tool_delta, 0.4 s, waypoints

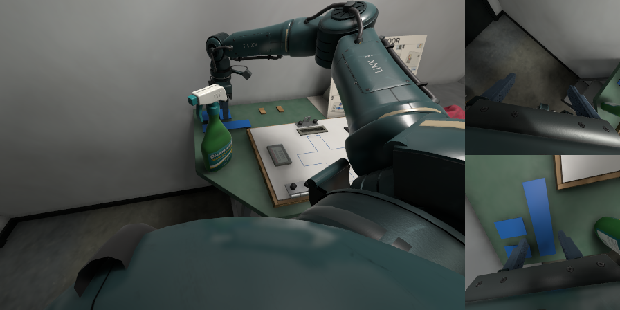R -33 345 523, 2 100 -1, 23 -1 -97, 61. L -448 110 80, -30 88 36, 78 1 63, 105. Base. Head -31 49. Camera 419, 0 76 65, 100 0 0

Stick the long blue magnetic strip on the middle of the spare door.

R508501566500499504500 L500500500 B500500500
